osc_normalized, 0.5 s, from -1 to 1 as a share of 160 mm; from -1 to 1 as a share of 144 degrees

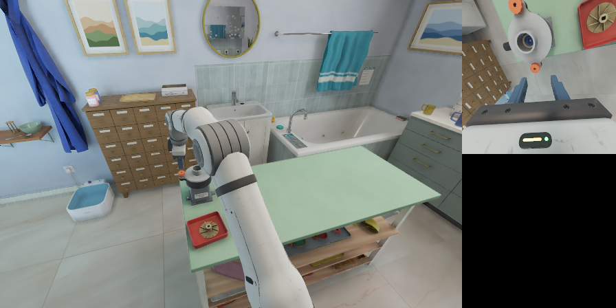R 745 196 1092, 25 7 -97, -97 9 -24, 47. Camera 10 131 1598, 81 -17 -55, -21 -98 0

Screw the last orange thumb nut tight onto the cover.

[-0.031, -0.006, 0.036, 0.003, -0.012, 0.000, 0.14]
